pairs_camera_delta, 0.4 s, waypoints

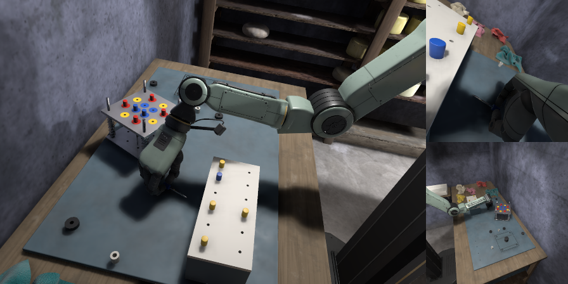R -130 118 746, -12 74 66, -58 49 -66, 0, tips 22 41 128, 25 67 131, 8 52 84, -13 49 75. Base. Camera 1493, 12 -75 -66

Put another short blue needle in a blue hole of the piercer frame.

position x=+3 y=-20 z=-17 rotation rx=-0.3 ry=+1.2 rz=+0.8 grip=+1 thumb thumb_x=+1 thumb_y=+3 thumb_z=-1 index index_x=+1 index_y=-3 index_z=-1 middle middle_x=+0 middle_y=+0 middle_z=-5 ring ring_x=+0 ring_y=+1 ring_z=-4 | base forward=+0 left=+0 turn_left=+0.0
